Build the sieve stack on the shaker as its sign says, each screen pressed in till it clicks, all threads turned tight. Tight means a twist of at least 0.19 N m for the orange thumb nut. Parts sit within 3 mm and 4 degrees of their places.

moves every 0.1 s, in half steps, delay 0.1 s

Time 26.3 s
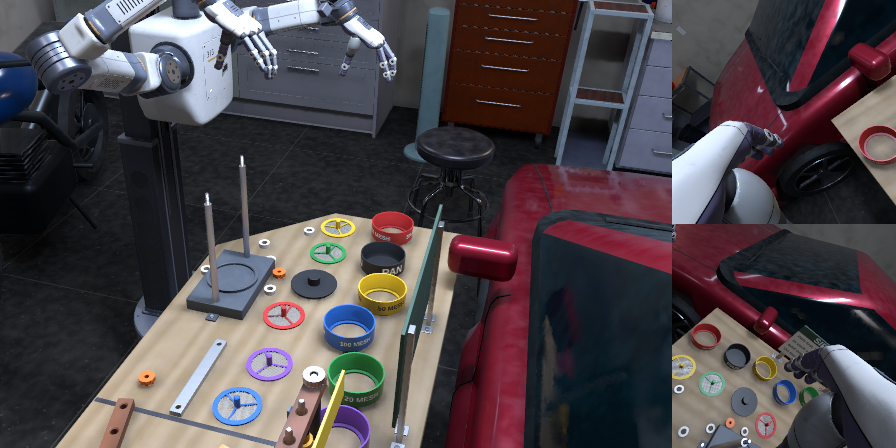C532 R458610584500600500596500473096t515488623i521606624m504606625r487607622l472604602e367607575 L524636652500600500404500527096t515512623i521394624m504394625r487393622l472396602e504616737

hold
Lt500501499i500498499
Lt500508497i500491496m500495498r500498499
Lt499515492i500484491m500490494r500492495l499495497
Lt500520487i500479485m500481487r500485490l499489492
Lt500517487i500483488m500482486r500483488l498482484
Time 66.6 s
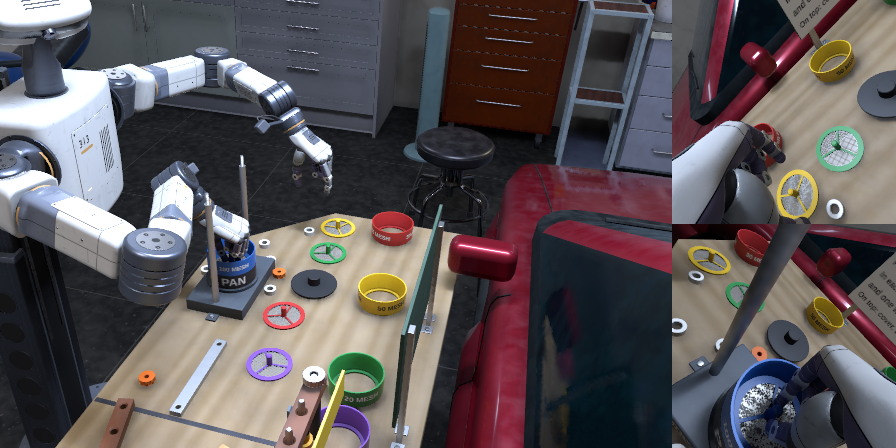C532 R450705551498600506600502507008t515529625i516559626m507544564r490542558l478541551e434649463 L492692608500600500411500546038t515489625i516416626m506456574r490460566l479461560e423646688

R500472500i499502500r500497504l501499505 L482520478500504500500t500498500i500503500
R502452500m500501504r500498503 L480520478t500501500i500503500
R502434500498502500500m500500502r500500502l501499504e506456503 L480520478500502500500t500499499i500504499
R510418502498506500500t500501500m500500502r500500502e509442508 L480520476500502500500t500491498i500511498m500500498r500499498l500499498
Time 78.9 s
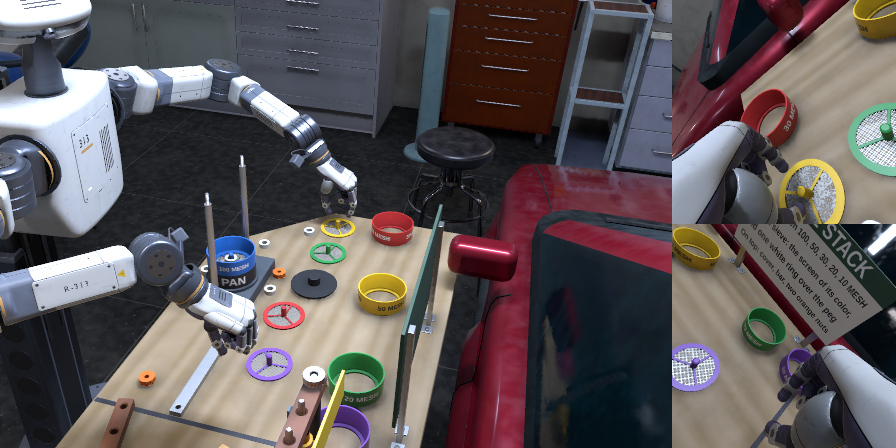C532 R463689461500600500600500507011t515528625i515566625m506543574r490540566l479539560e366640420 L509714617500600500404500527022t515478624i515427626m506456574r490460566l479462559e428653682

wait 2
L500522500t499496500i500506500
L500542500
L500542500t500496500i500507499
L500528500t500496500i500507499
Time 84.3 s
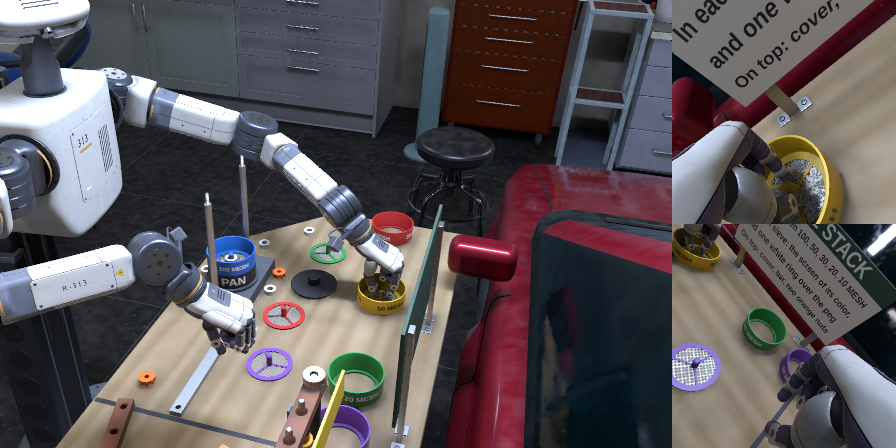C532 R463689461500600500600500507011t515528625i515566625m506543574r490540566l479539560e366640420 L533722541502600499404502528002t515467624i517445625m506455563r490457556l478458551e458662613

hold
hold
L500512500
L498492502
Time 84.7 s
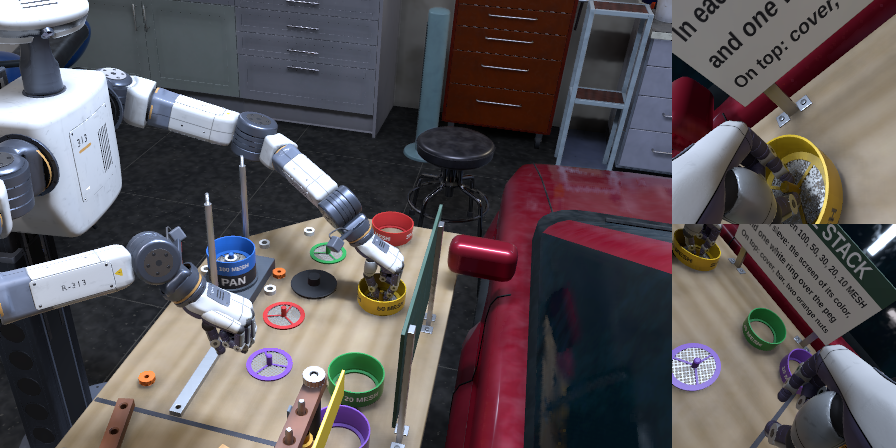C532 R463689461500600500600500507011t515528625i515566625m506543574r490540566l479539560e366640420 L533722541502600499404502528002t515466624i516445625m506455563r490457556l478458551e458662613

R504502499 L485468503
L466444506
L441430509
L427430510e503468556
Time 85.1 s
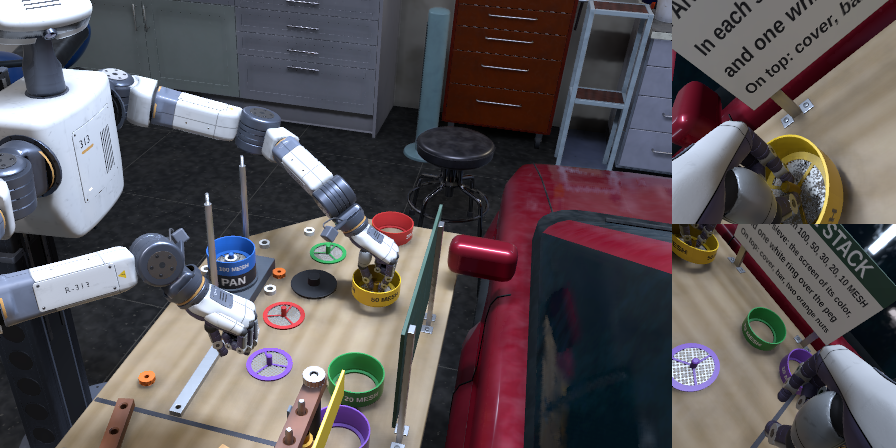C532 R463689461500600500600500507011t515528625i515566625m506543574r490540566l479539560e366640420 L528714542501600500404501528002t515467624i517445625m506455563r490457556l478458551e459660618

L422432511502498502500e502464551
L418434512
L416434512500498502500
L416432512500496502500
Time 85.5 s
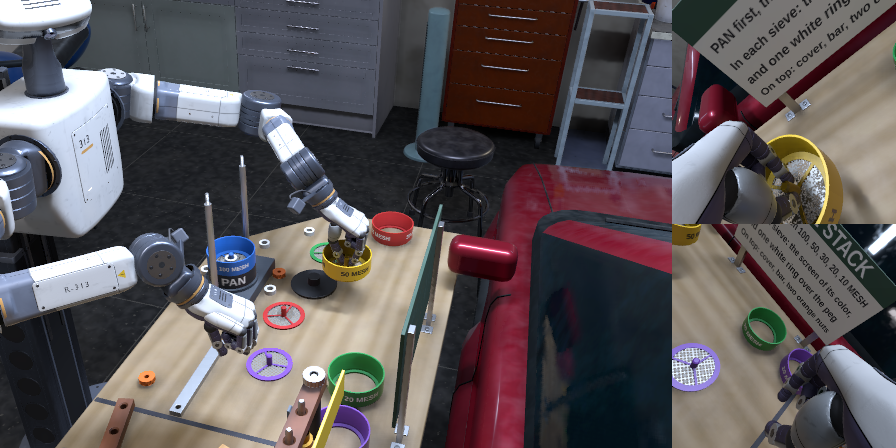C532 R464689461500600500600500507011t515528625i515566625m506543574r490540566l479539560e366640420 L511700545501600500404501527002t515467624i517445625m506455563r490457556l478458551e459654629

L414438512500496502500
L410442511502496502500e500468522
Re500496498 L406450510502494502500
L402460511502492502500
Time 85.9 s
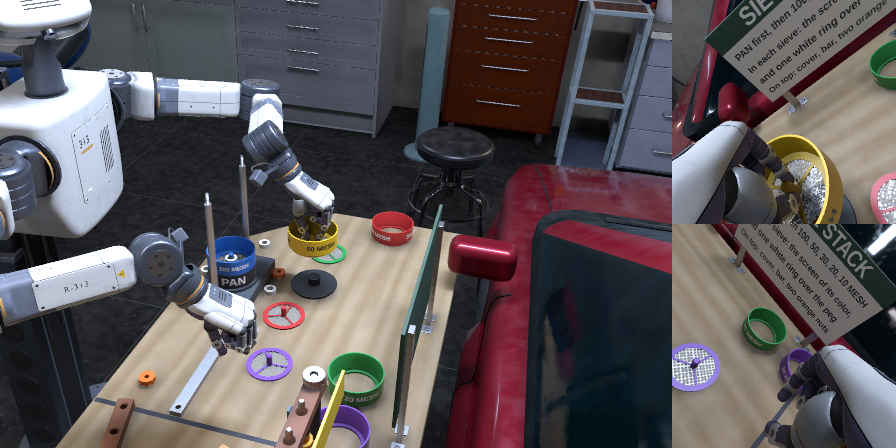C532 R463689461500600500600500507011t515528625i515566625m506543574r490540566l479539560e366641420 L492687547501600500403501524002t515467624i517445625m506455563r490457556l478458551e459649636

L398478511500492502500
L394496512500492502500
L396514510502492502500
L398524509502492502500e505500476
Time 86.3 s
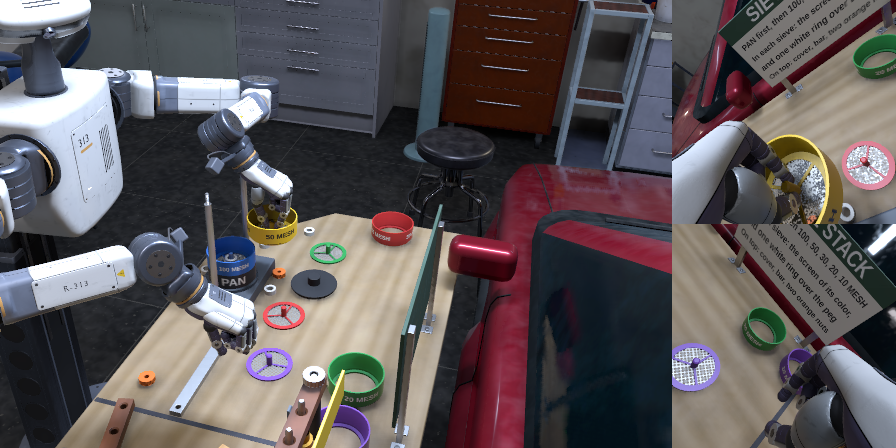C532 R463689461500600500600500507011t515528625i515566625m506543574r490540566l479539560e366640420 L471683550501600499402501518002t515467624i517445625m506455563r490457556l478458551e459647637

L411530507502492502500e507476475
L427530506502492502500e507466473
L446526504500494502500e505464474
L463518503500496502500e504470480
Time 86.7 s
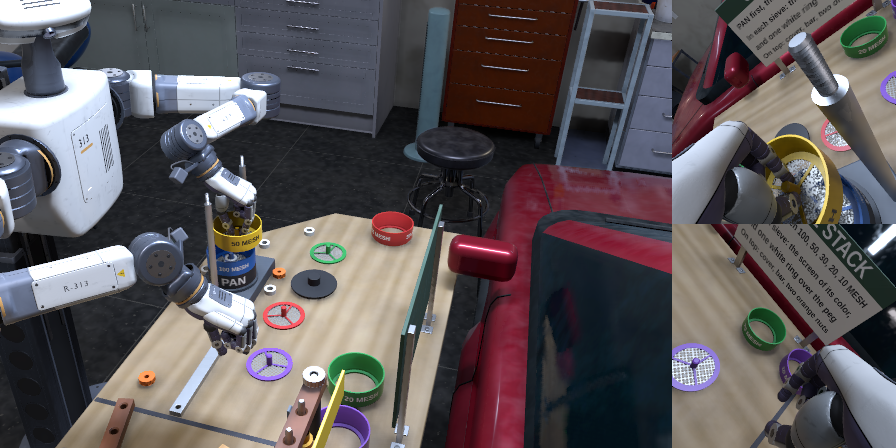C532 R463689461500600500600500507011t515528625i515566625m506543574r490540566l479539560e366640420 L453689551501600500401501512002t515467624i517445625m506455563r490457556l478458551e460644632

L479510502e502482488
hold
hold
hold
hold
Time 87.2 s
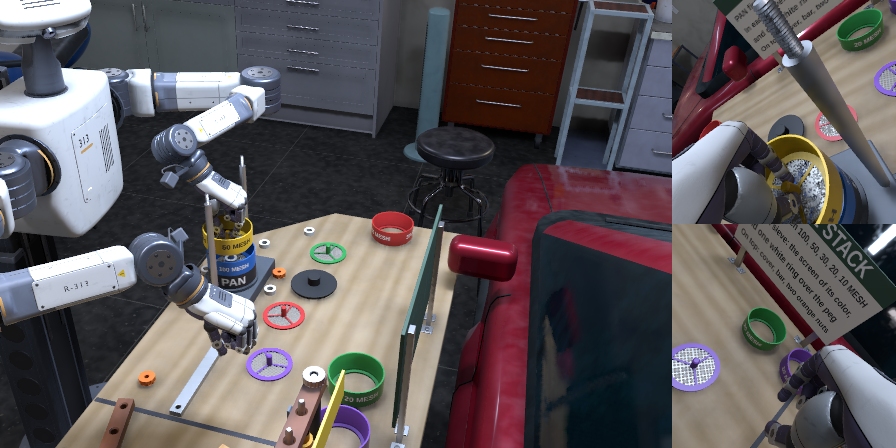C532 R463689461500600500600500507011t515528625i515566625m506543574r490540566l479539560e366640420 L449691552500600500401500511002t515467624i517445625m506455563r490457556l478458551e460640629

L502510502500500498500
L504520503
L504522503500500498500
L502520500
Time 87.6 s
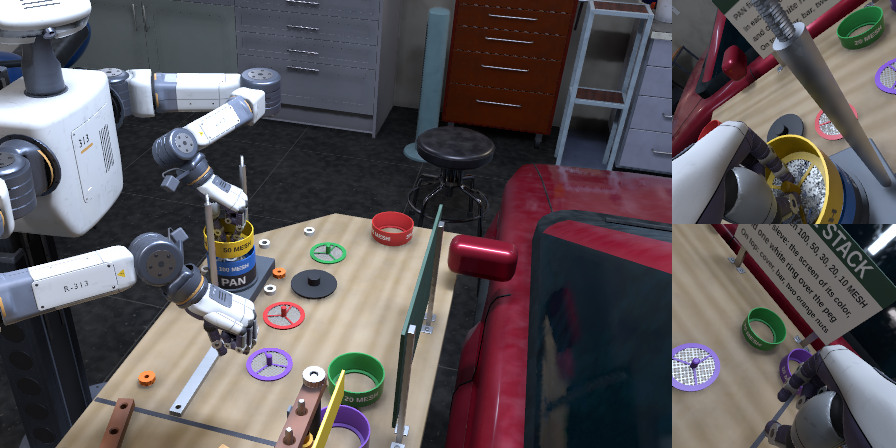C532 R463689461500600500600500507011t515528625i515566625m506543574r490540566l479539560e366640420 L450694552501600500401501511002t515467624i517445625m506455563r490457556l478458551e460641630

L500516500
L498510498
hold
L500502500
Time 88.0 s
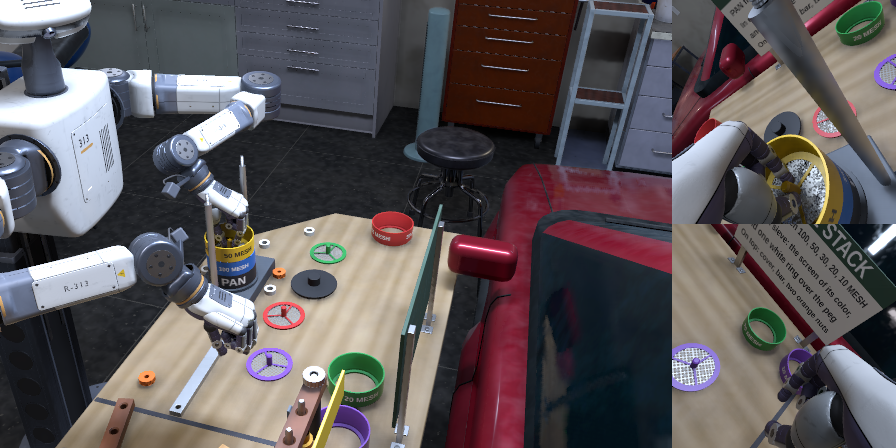C532 R463689461500600500600500507011t515528625i515566625m506543574r490540566l479539560e366640420 L450697552501600500401501511002t515467624i517445625m506455563r490457556l478458551e460643630

hold
hold
Lt501492498i501508497
Lt500497499i500503499
L500498500t500501500i500499500
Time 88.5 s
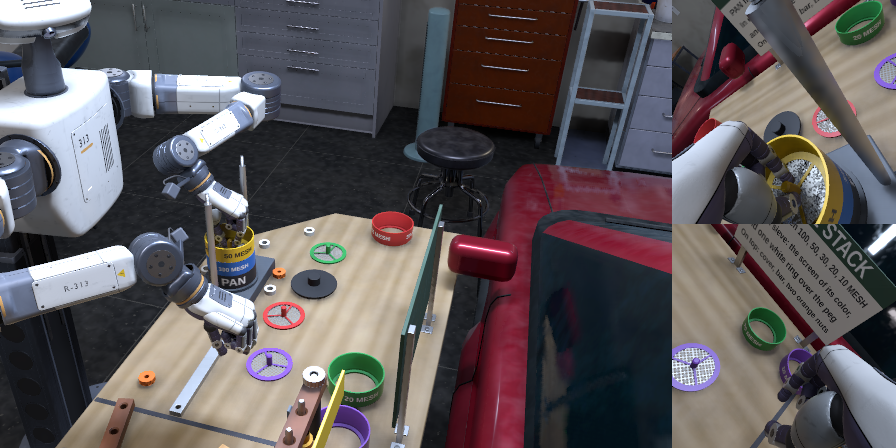C532 R463689461500600500600500507011t515528625i515566625m506543574r490540566l479539560e366640420 L450697552501600500401501511002t515467624i517445625m506455563r490457556l478458551e460643629

Lt500503500i500497500
Lt500505500i500495500
Lt500517500i499479500m500501505r500501502l501502503
Li499479500m500501504r500502506l500501503
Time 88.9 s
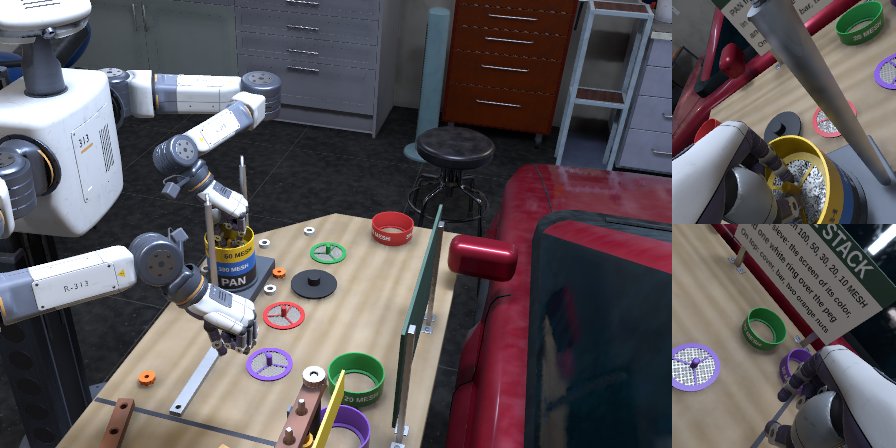C532 R463689461500600500600500507011t515528625i515566625m506543574r490540566l479539560e366640420 L450697552501600500401501511007t515470624i516442625m506455563r490457556l478458551e460643629

Lt500510500i499485500m500501507r500502506l500501504
Lm500500506r500500502l500501502
Lm500500506r500500502l501502504
Lm500500504r500500502l501501504
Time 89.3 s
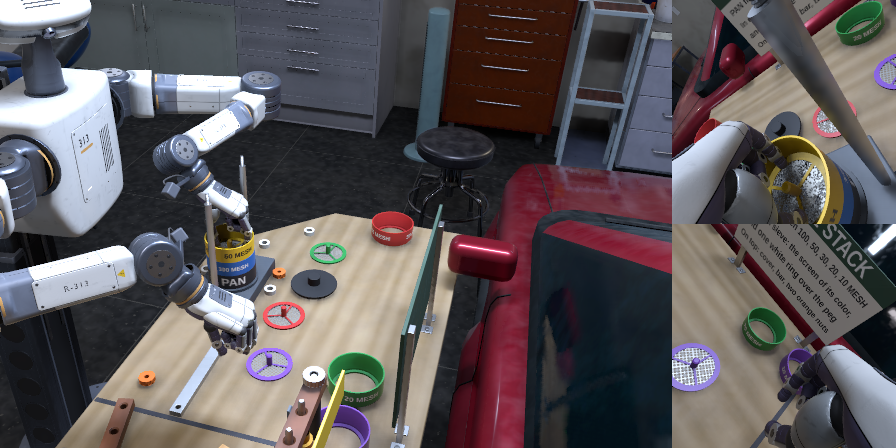C532 R463689461500600500600500507011t515528625i515566625m506543574r490540566l479539560e366640420 L450697552501600500401501511030t514484624i515422625m506456570r490459562l478460555e460643630

Ll501501503
Lr500500502
Lr500500502l500500501
L500498500
hold
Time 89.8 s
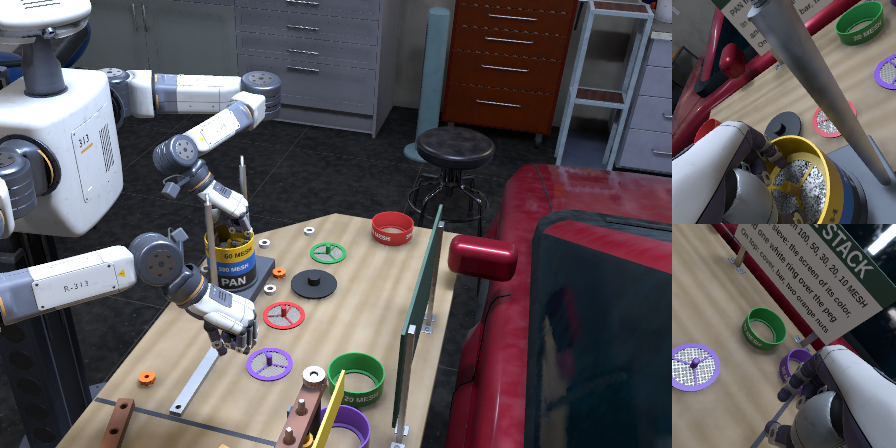C532 R463689461500600500600500507011t515528625i515566625m506543574r490540566l479539560e366640420 L450697552501600500401501511030t514484624i515422625m506456574r490460565l479461559e460643630

L500496500r500500501
L500482500e500482498
Re500500500 L502466498e500456500
L509452496500504500500e499440506
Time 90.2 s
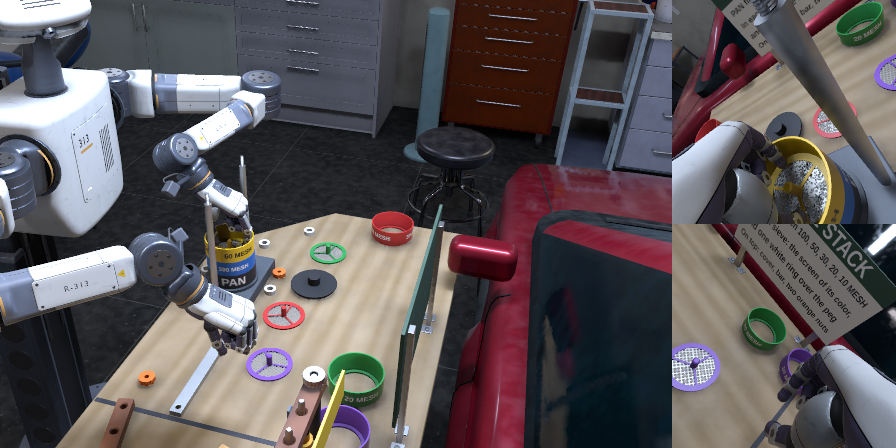C532 R463689461500600500600500507011t515528625i515566625m506543574r490540566l479539560e366640420 L450695552501600500401501510030t514484624i515422625m506456574r490460566l478461560e460642629

L524446494500510500500e494446519
L554448494500520500500e488462540
L580456495500528500500e484480558
L592464508500530502500e482504572
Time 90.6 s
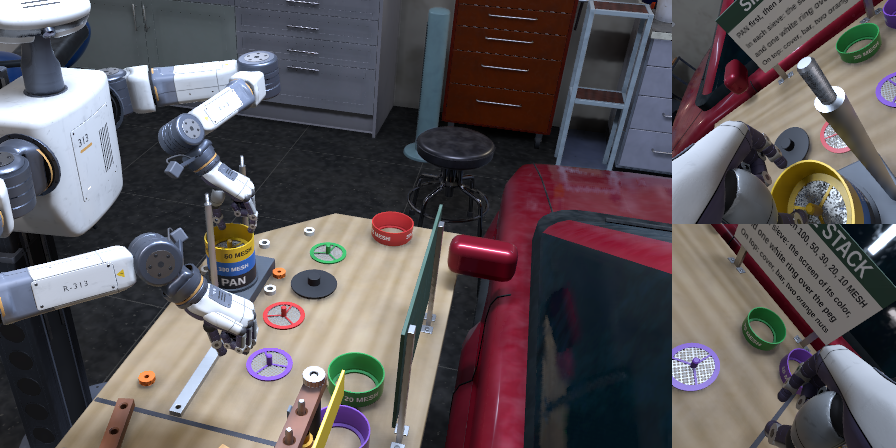C532 R463689461500600500600500507011t515528625i515566625m506543574r490540566l479539560e366640420 L456684551502600500402502518030t514484624i515422625m506456574r490460566l478461560e459631634

L591470524500532502500e477510577
L576486550498530500500e467510587
L557502572498530500500
L532522586500530500500
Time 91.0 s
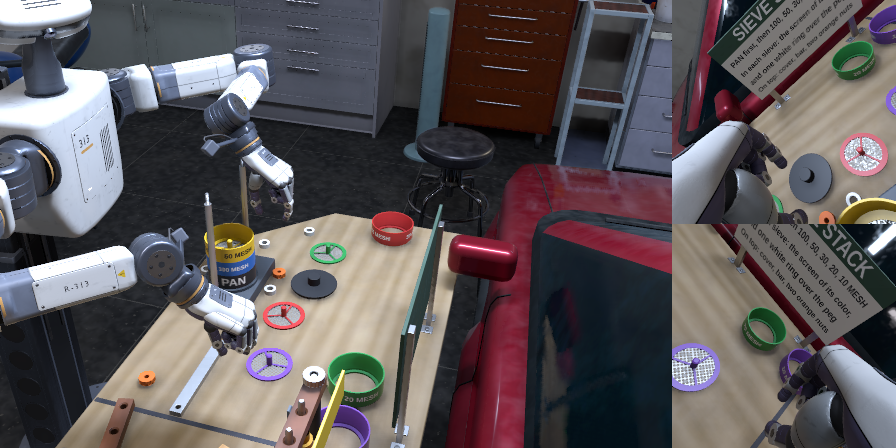C532 R464689461500600500600500507011t515528625i515566625m506543574r490540566l479539560e366640420 L474678556500600500408500540030t514484624i515422625m506456574r490460566l478461560e454631650

L507540587500528500500
L488554583500528500500
L477562577500528500500
L470568570500526500500
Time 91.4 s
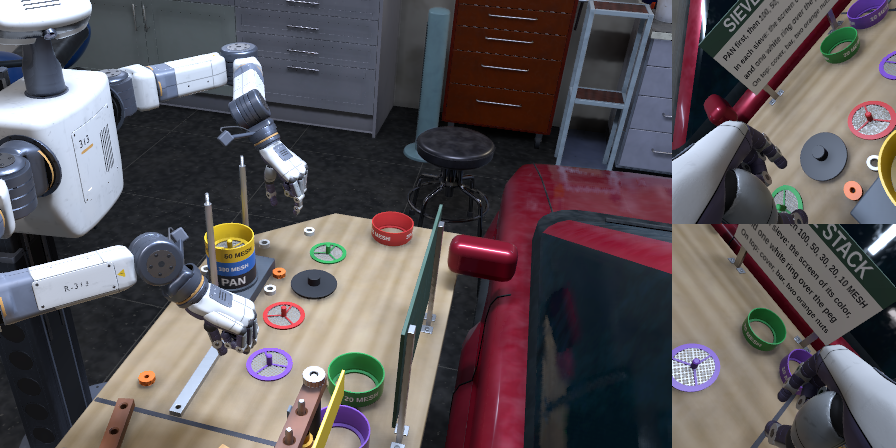C532 R463689461500600500600500507011t515528625i515566625m506543574r490540566l479539560e366640420 L477686574500600500419500559030t514484624i515422625m506456574r490460566l478461560e442638671

L465572562500526500500e436518557
L463578556500526500500
L464578548500524500500
L466572538502520502500
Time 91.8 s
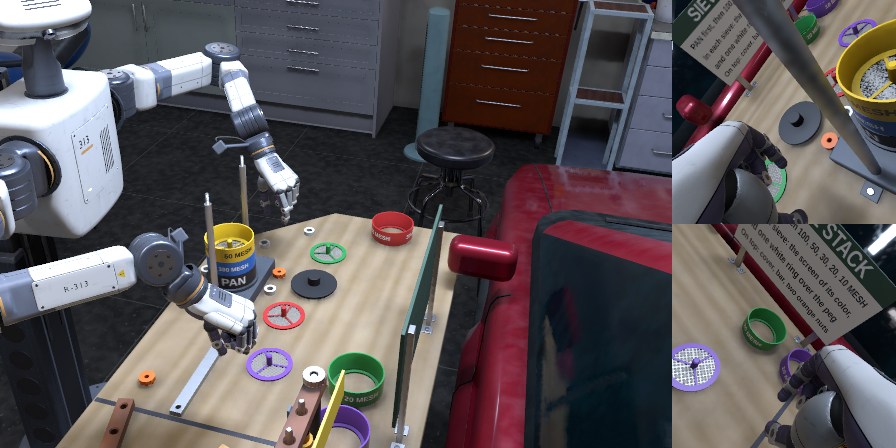C532 R463689461500600500600500507011t515528625i515566625m506543574r490540566l479539560e366640420 L470701588501600500432501574030t514484624i515422625m506456574r490460566l478461560e428643684

L470564529502516502500
L478548518500512500500
L486534509500508500500
L493518505500504500500
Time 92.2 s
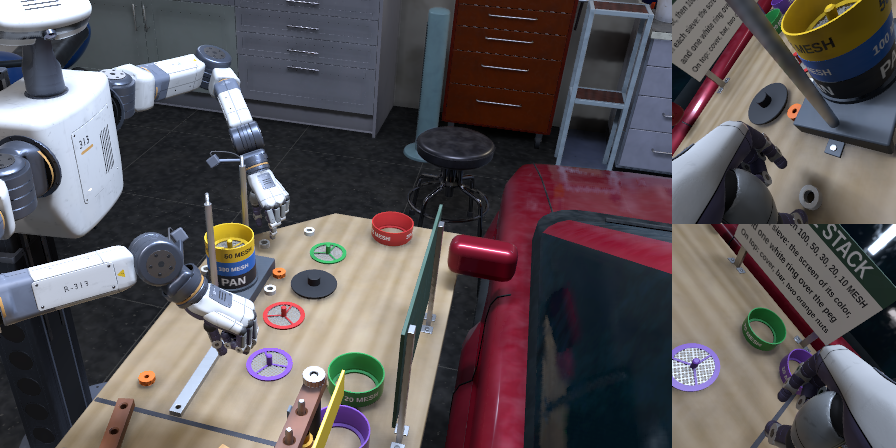C532 R463689461500600500600500507011t515528625i515566625m506543574r490540566l479539560e366640420 L464715594500600500442500582030t514484624i515422625m506456574r490460566l478461560e421647689

hold
hold
L500500500
L500504500t501495500i500505500
L502520500
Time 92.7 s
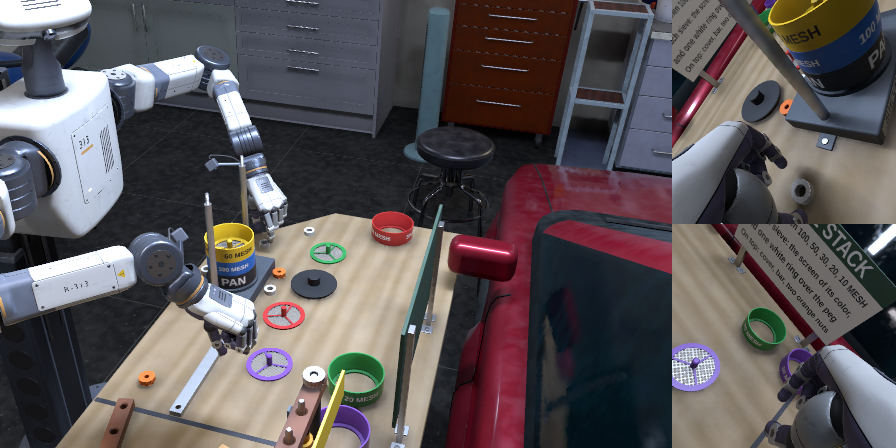C532 R463689461500600500600500507011t515528625i515566625m506543574r490540566l479539560e366640420 L463717595500600500444500583030t514484624i515422625m506456574r490460566l478461560e420647689

L502536498i500505500
L500536498t500496500i500505500
L500524500i500505500
L500512500t500497500i500505500
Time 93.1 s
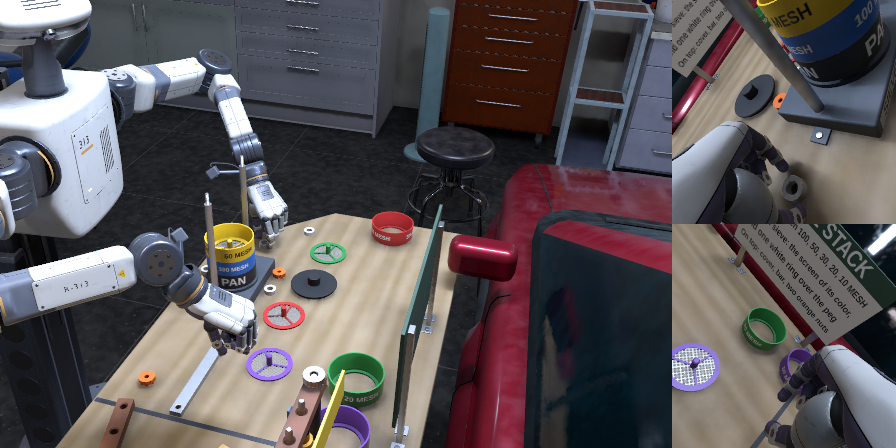C532 R463689461500600500600500507011t515528625i515566625m506543574r490540566l479539560e366640420 L463723595500600500444500583022t515479624i515428626m506456574r490460566l478461560e421650688

Lt500496500i500505500
Li500506500
Lt500496500i500506500
Lt499496500i500507499
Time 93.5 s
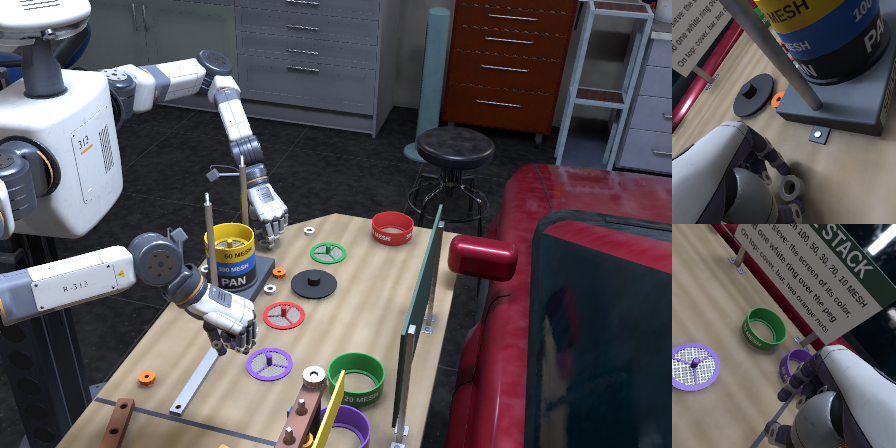C532 R463689461500600500600500507011t515528625i515566625m506543574r490540566l479539560e366640420 L464724594501600499444501583017t515475624i515431626m506456574r490460566l478461560e421650688

Lt500496500i501508499
Lt500496500i501509499
L499504504t500497499i501507498
L499488504t501493498i502511497m500500498r500500498l501499498
L504470499t501489497i502513496m500500497r500500497
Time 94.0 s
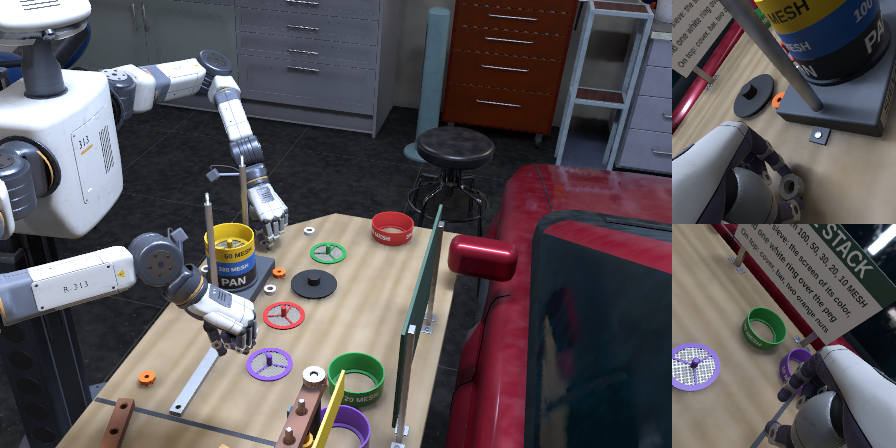C532 R463689461500600500600500507011t515528625i515566625m506543574r490540566l479539560e366640420 L464724594500600499444501583012t515472625i515434626m506456574r490460566l478461560e421650688

L515446485t501487497m500500497l501499497
L526436471m500500497r500500497e529472485
L535424458m500500497r500500497l500500498
L539418449502498500500m500500497l500500498
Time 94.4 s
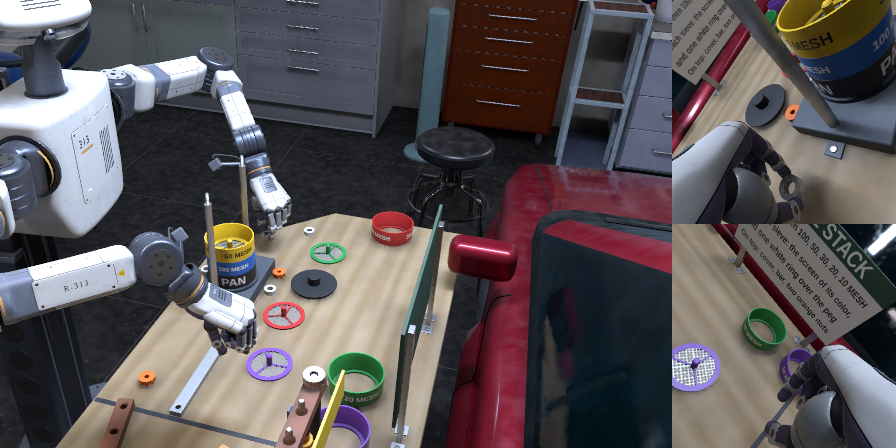C532 R463689461500600500600500507011t515528625i515566625m506543574r490540566l479539560e366640420 L466714592500600500444500583012t515472624i515436625m506456571r490459563l479460557e424647687

L534414439500496500500m500500497r500500497l500500498
L527418434500494500500
L521422427500492500500t501488497m500500497r500499497l500499498
L515426422500490500500
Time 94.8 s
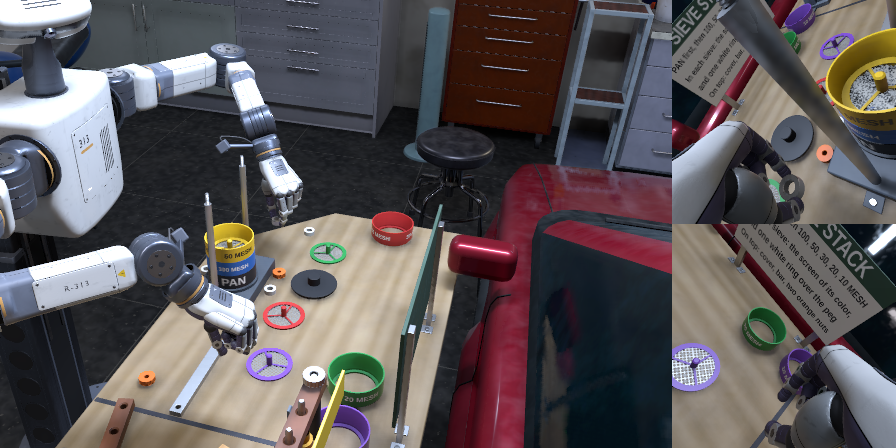C532 R463689461500600500600500507011t515528625i515566625m506543574r490540566l479539560e366640420 L474696579500600500442500581012t515472624i515436625m506456567r490460560l479460554e435641678

L506432418500488500500m500500497r500499498l500499498e556460432
L493436413500488500500
L470450413500486500500
L451470417500484498500m500499499r500499499l500499499
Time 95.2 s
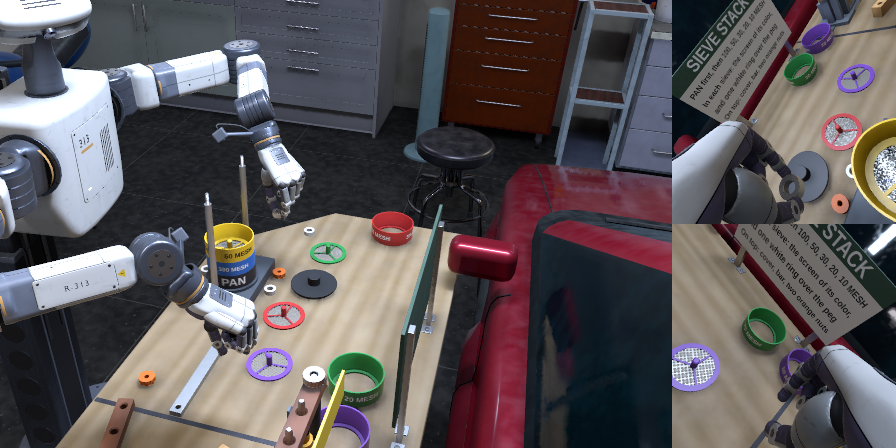C532 R464689461500600500600500507011t515528625i515566625m506543574r490540566l479539560e366640420 L475681562499600500435499576012t515472624i515436625m506456564r490459557l478459552e447633663

L428500441500482498500
L414526469498480500500
L419542496498482500500e512510468
L436542512500484500500
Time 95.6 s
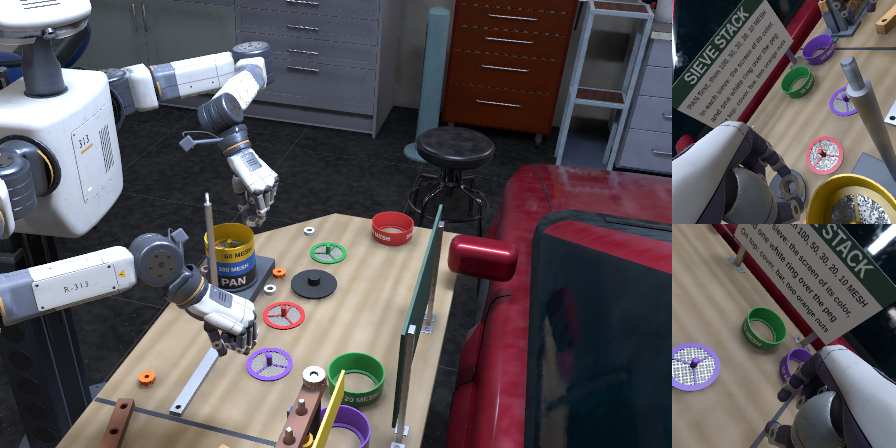C532 R463689461500600500600500507011t515528625i515566625m506543574r490540566l479539560e366640420 L460680549500600500426500567012t515472624i515436625m506455563r490458556l478458551e455631648

L454536515500488502500
L471530515500490502500
L486516509
L495506503
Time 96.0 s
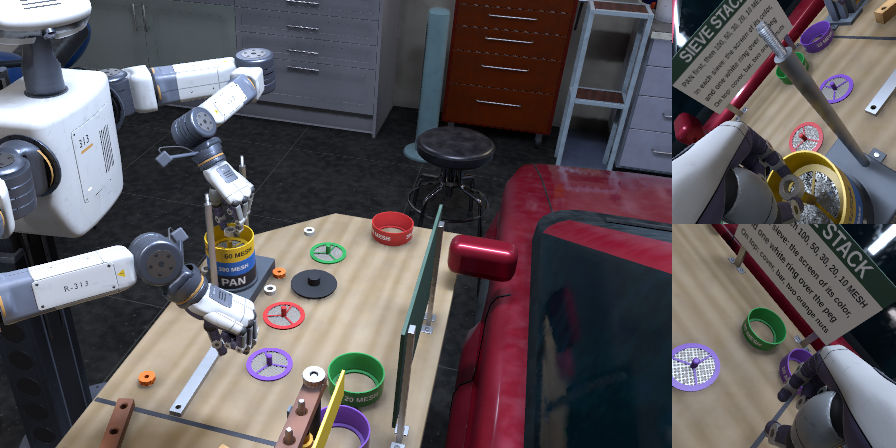C532 R463689461500600500600500507011t515528625i515566625m506543574r490540566l479539560e366640420 L450688551500600500419500559012t515472624i515436625m506455563r490458556l478458551e456634646

hold
hold
L502506500t502487497r500499499
L502514500500500502500
